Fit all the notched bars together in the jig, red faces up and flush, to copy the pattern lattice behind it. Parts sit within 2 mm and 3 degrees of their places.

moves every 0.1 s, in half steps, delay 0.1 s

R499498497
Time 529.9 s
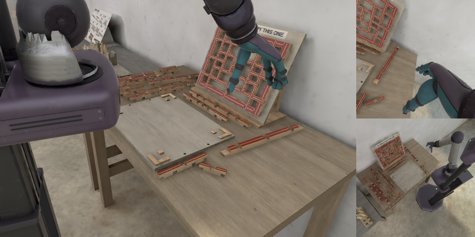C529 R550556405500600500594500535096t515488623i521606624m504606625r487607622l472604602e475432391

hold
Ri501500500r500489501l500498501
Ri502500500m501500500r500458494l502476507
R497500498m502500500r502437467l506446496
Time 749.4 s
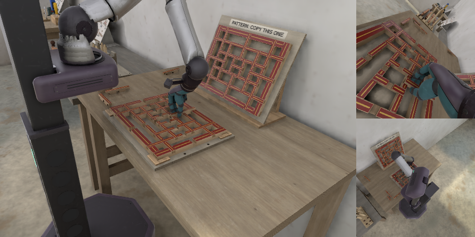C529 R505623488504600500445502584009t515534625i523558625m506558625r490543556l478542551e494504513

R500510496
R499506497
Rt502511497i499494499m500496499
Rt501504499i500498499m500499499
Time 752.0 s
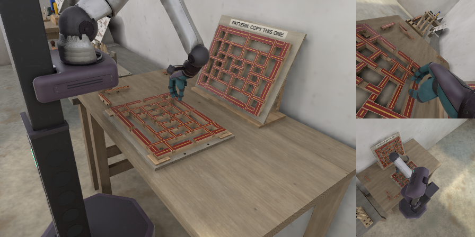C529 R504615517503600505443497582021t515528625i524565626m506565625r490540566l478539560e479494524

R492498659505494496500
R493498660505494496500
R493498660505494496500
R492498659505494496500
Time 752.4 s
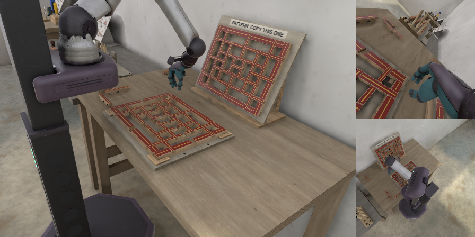C529 R504615544505600507440497580021t515528625i524565626m506565625r490540566l478539560e469494531

R492498659505494496500
R492498659505494496500
R493498660505494496500
R492498659505492496500
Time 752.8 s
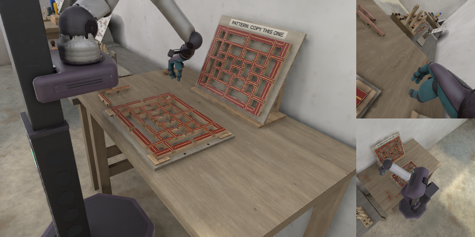C529 R503615572506599509437497578021t515528625i524565626m506565625r490540566l478539560e463498537

R494498658505494496500
R493498657505494496500
R494498658505494496500
R495500654505494496500
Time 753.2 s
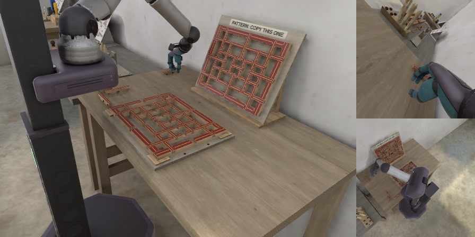C529 R502615599508599511434497575021t515528625i524565626m506565625r490540566l478539560e460507543

R494506647506494497500
R494512626
R495518596504498498500
R497518561504498498500
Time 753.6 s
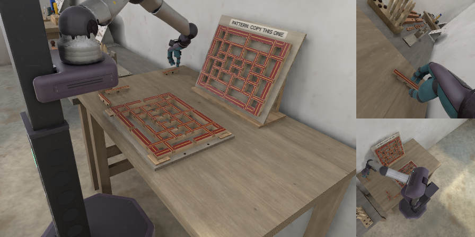C529 R501617622508599513432496573021t515528625i524565626m506565625r490540566l478539560e460522547

R500512528
R502506508
hold
hold
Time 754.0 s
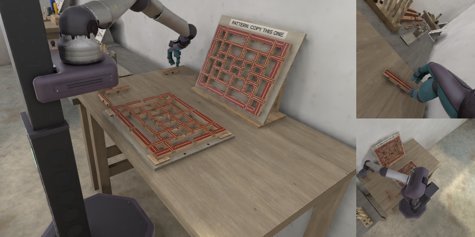C529 R501619626509599514432496573021t515528625i524565626m506565625r490540566l478539560e461526548

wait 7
R500498496
hold
R500496496
hold
hold
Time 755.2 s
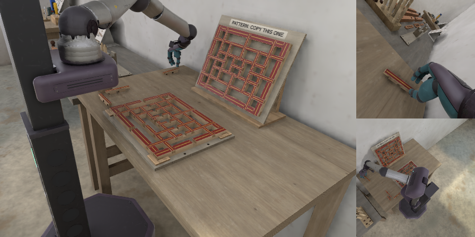C529 R501619626509599514431496573021t515528625i524565626m506565625r490540566l478539560e461526548

hold
R500512496
R500526496500502500500
R500536496
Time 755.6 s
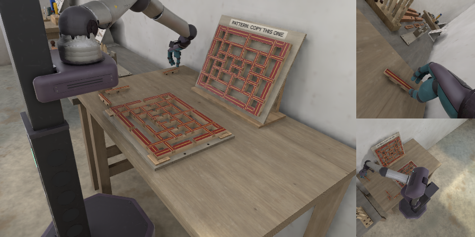C529 R501621626509599514432496573021t515528625i524565626m506565625r490540566l478539560e462527548

R499534497
R498528496
R498520496
R499510497
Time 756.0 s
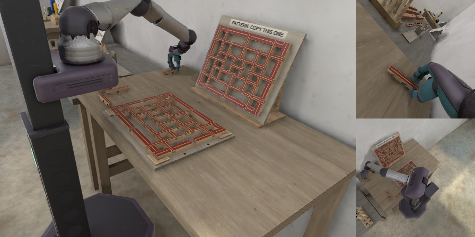C529 R501626626509599514432496573021t515528625i524565626m506565625r490540566l478539560e462531548

Rt500506500i500494500m500495500
R499500497
Rt500506500i500493500m500495500
Rt500506500i500493500m500495500
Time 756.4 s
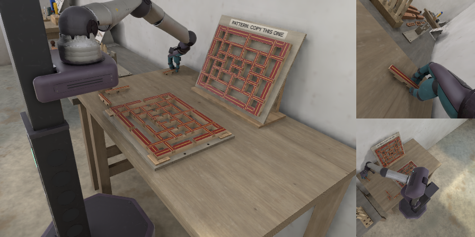C529 R501627626509599514432496573012t515533625i524560626m506560626r490540566l478539560e463532548

Rt500501499i500498499m500497499
Rt501507498i499496498l501500499
Rt501513496i498495498m500497498r500500498l501501498
Rt502516495i498493498m500495498r500500497l501500497
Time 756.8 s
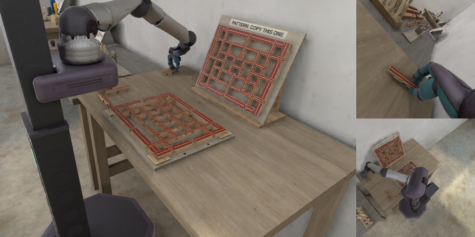C529 R501627626509599514432496573010t515534625i524558626m506559625r490540565l479539559e463532548

R499494497r500500497l501500497
R499470497i499492497m499494497r500500497
R500444493501502498500t502513496r500500497l500500498
R504428465499518497500r500500497l500500498
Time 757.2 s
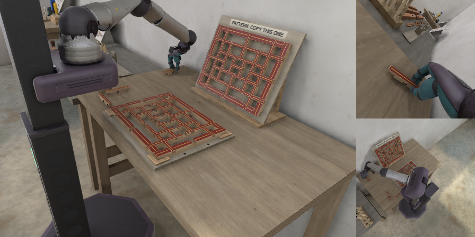C529 R501623626510598514432496574009t515535625i524558626m506559625r491540561l479539556e462528548

R508428431497536498500
R513446394495556497500r500501497l500501498
R512470371495566497500
R514488356492572498500
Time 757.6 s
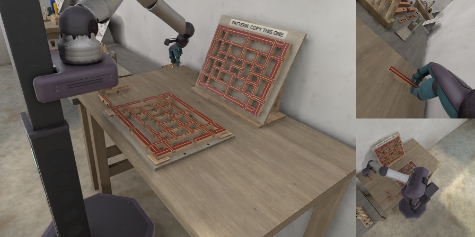C529 R503614611514598510454498589009t515534625i524558626m506559625r491541558l479540553e454507546

R514496351489574498500r499501498l500501498
R515498349489576498500e464430475
R515500349491576499500e465442477
R517500350491576499500r500502499l500501499
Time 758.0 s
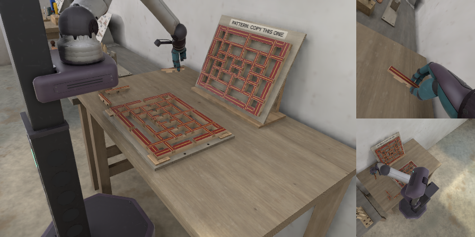C529 R506613587517599498496502600009t515534625i524558626m506559625r490541556l478541551e448494541

R517500350490576501500
R519500351490576501500
R519500351492574502500e480478491
R519500351492574502500e485486494
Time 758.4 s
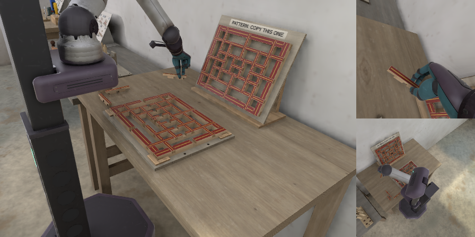C529 R509613562512598487539507592009t515534625i524558626m506559625r490543555l478542551e445488538

R520500352494574503500e494488494
R520500357493574505500e506488490
R518498365494568506500
R516498387495550504500
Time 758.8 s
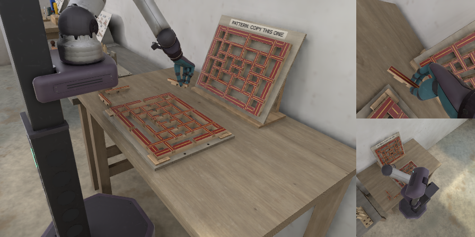C529 R512614537502598480573512567009t515534625i524558626m506559625r490543555l478542551e445486536

R511498412496530502500
R506500446
hold
hold
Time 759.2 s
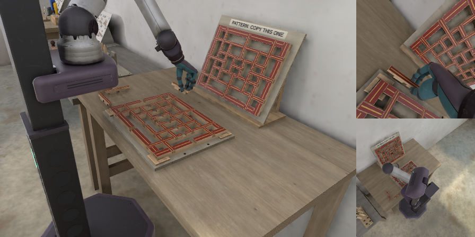C529 R513614526498598479581514556009t515534625i524558626m506559625r490543555l478542551e448485535

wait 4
R501500498
hold
hold
hold
B497500500
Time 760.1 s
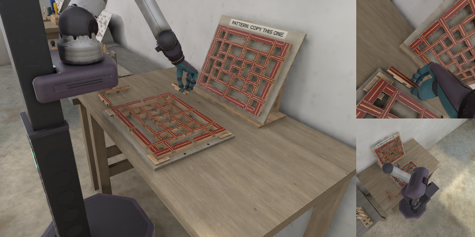C529 R513614526499598478581514557009t515534625i524558626m506559625r490543555l478542551e448486535

B487500500
B473500500
B459500500
B448501500
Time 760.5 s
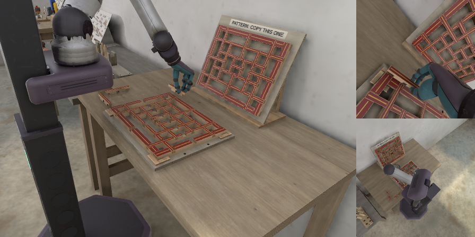C529 R505614520498598478581514556009t515534625i524558626m506559625r490543555l478542551e439485529

B442501500
B442501500
B446501500
B454501500
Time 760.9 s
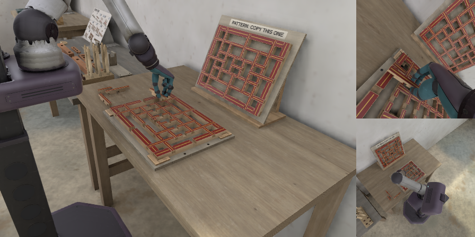C529 R486613507499598478581514557009t515534625i524558626m506559625r490543555l478542551e423485518

B466500500
B480500500
hold
hold
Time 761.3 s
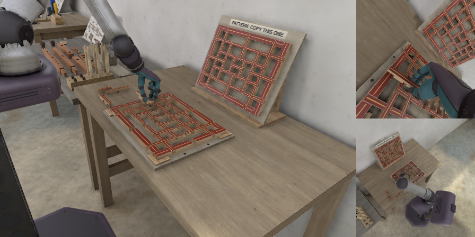C529 R475613500499598479581513557009t515534625i524558626m506559625r490543555l478542551e410486509

hold
hold
hold
R498508496
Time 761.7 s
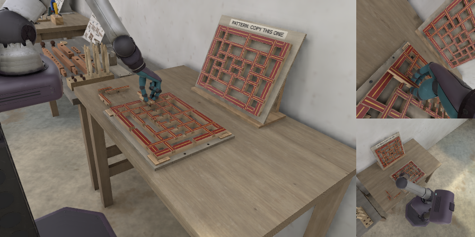C529 R476614501498598478581514556009t515534625i524558626m506559625r490543555l478542551e411486510

R499520497
R499520497
R499512497
R499504497
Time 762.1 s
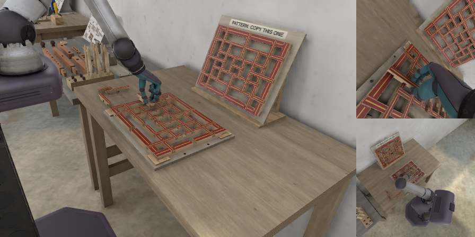C529 R476617500498598478581514556009t515534625i524558626m506559625r490543555l478542551e411489512

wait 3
R499500497
hold
hold
R508506498498504499500
R514514496495508497500
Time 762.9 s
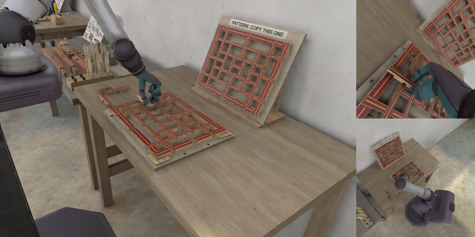C529 R476617500499598478581514556009t515534625i524558626m506559625r490543555l478542551e411489512

R514520496
R508520498
R504516498t502514495i498492497m500495498
R501512498
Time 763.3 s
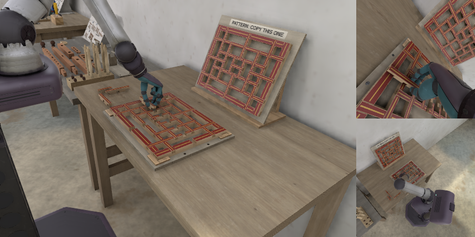C529 R478620500499597476583514553009t515534625i524558626m506559625r490543555l478542551e412493514

R503508499500502500500
R504504500500504500500
R504502500500506500500
R503502499501506498500
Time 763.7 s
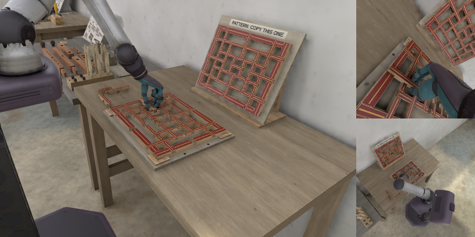C529 R478622501499597476584514552009t514534624i524558626m506559625r490543555l478542551e412494515

R498504496509504489500
R494504494515498478500
R492504493517494475500e424592560
R494504494515494478500e439584546
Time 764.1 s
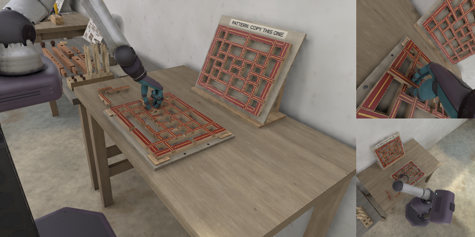C529 R478623501505598481586506551009t514534624i523558626m506559625r490543555l478542551e404504522

R497506494508496486500e463560527
R499508495504498493500
hold
Rt502510497i499494498m500496498
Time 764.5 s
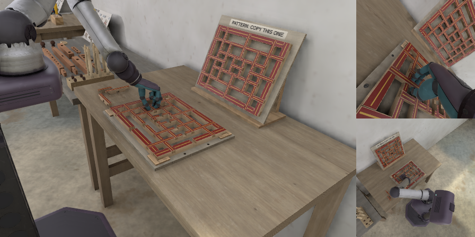C529 R478624500513598486584497554009t514534624i524558626m506559625r490543555l478542551e400511526

Rt501504499i500498499m500499499
Rt500499500i500501500m500501500
Rt500497500i500503500m500503500
Rt500497500m500504500
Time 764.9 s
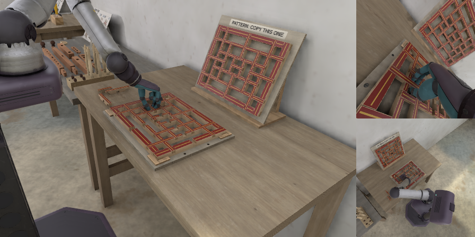C529 R478624500513598486584496554012t514533624i524560626m506560625r490543555l478542551e400511526

Ri500502500m500503500
Rt500498500i500503500m500504501
R499496497t500498500m500505501
R499494497
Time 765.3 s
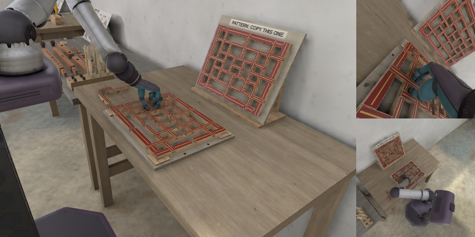C529 R478624500513598486584496554017t514530624i524563626m506562624r490543555l478542551e400511526

R499492497m500504501
R499494497
Ri500501500m500499500r500499502l500499501
Rm500498500r500498506l501498505
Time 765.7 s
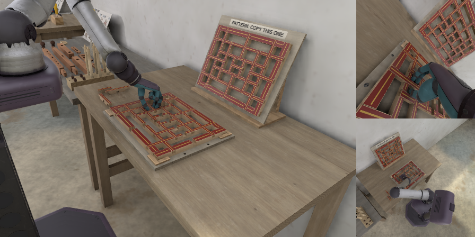C529 R478623500513598486584497554021t514529624i524564626m506566625r490543556l478542551e400510525

Rr500499504l500499504
Rt501500500r500497504l501498504
R497488498t501499500m500501500r500498504l500499504
R493466500l501499504
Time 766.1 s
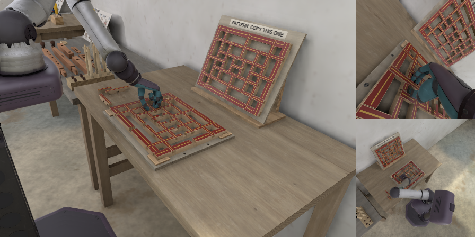C529 R478623500513598486584497554020t515529624i524565626m506565625r490540561l478539556e399510525

R470454513502498501500l500500502
R434456531505498503500r500500502l500500502
R399470551509496505500l500500501e403450481
R378484559510496506500r500501501e385464480
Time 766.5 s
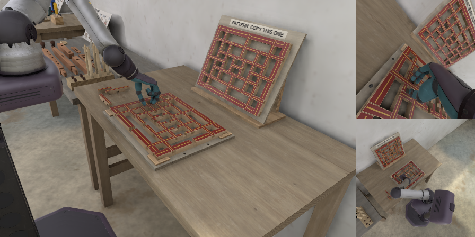C529 R471616503512598488584496554022t515528624i524565626m506566625r490539565l478539559e390500522

R371492564510494506500r500501501e375474477
R368498565512496507500e375476469
R367498567512496507500e378478460
R365500566511496509500e380480452
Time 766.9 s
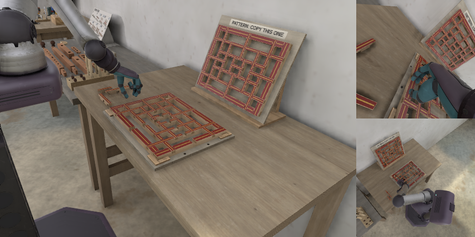C529 R450615515509599494583496556022t515528624i524565626m506566625r490540566l478539560e369496517

R369504563509496508500
R377510558509496508500
R396516549508496507500
R423520537507496504500
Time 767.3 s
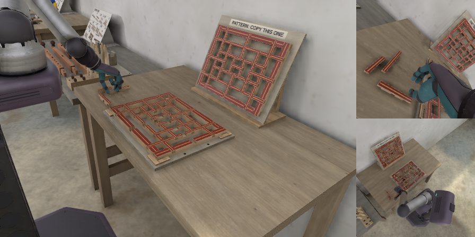C529 R430616525506600499582496558022t515528624i524565626m506566625r490540566l478539560e355495511

R452520523505498503500
R475514511
hold
hold
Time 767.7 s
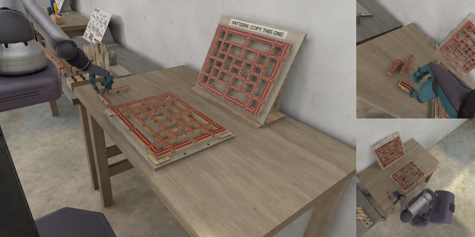C529 R420619530504600503581495559022t515528624i524565626m506566625r490540566l478539560e346498508

R501500498
hold
hold
hold
hold
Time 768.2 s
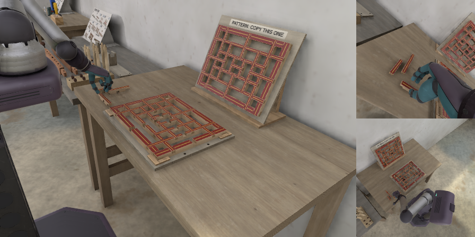C529 R420619531503600503581496559022t515528624i524565626m506566625r490540566l478539560e346498508

hold
R503500499
hold
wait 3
R499512497
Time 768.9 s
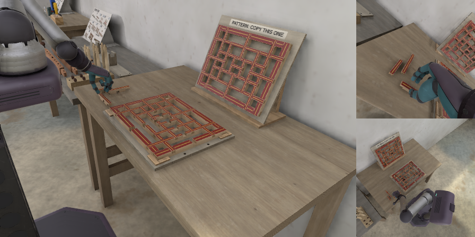C529 R420619531503600503581496559022t515528624i524565626m506566625r490540566l478539560e347498508

R499526497
R499536497499500502500
R500536496
R501528498
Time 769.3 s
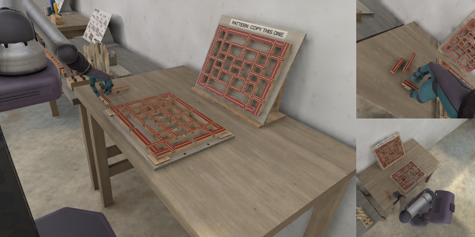C529 R420624531503600502581496559022t515528624i524565626m506566625r490540566l478539560e347503511

R501520498
hold
Rt500505500i500494500m500495500
hold
